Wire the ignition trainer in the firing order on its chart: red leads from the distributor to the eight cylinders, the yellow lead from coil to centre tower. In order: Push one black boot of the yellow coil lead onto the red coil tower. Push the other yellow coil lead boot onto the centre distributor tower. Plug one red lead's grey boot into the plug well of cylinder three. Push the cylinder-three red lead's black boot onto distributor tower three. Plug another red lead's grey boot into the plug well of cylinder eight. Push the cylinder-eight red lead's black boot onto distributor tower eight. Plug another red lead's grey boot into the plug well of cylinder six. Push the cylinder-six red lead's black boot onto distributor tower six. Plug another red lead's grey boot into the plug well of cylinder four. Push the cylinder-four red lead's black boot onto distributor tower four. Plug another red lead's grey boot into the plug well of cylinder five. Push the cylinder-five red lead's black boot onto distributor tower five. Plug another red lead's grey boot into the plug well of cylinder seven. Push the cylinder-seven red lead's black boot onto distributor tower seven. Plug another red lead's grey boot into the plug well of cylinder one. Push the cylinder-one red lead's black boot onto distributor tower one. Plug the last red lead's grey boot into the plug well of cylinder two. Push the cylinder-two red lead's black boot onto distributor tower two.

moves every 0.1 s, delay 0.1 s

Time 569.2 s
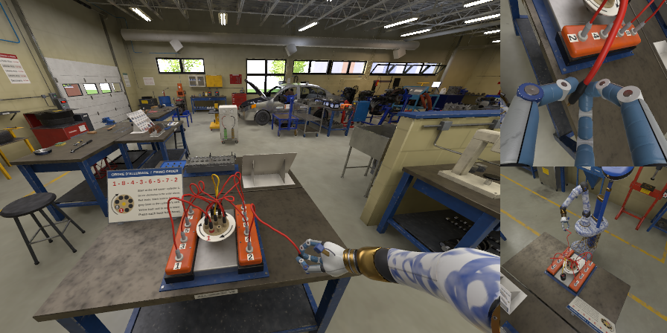C527 R542633342436560549560498580005t500484646i506505642m495506641e555541258

Rt500518491i485490489m512490491
Rt500516492i487491491m510491493
hold
Rm510491492
hold
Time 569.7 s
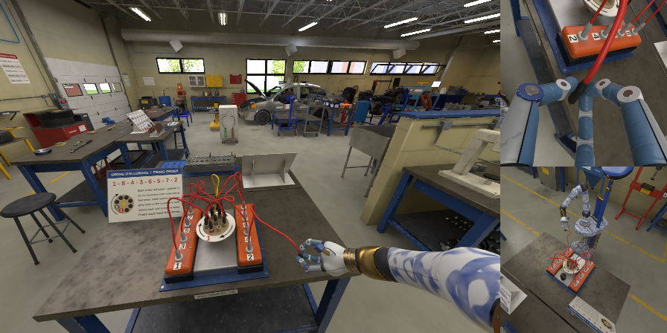C527 R542633342436559549560498580006t500484646i506505643m495506642e556541258

hold
hold
hold
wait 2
B499501500
B498505500
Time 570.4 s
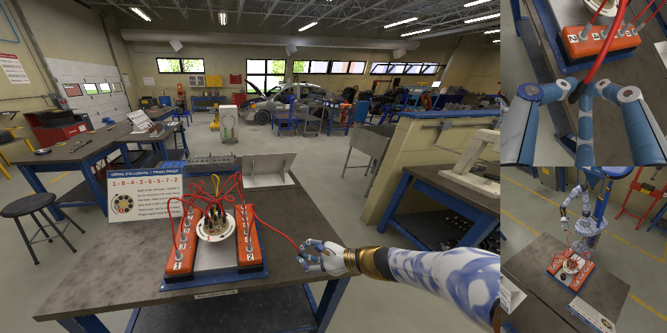C527 R542633342436559549560498580006t500484646i506505643m495506642e556541258

B496511500
B493517500
B491522500
B489527500
B487531500
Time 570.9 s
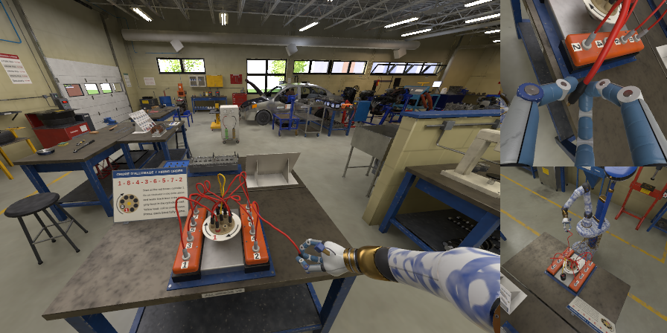C527 R542633342436559549560498580006t500484646i506505643m495506642e556541258

B485535500
B484539500
B483541499
B482544499
B482544500
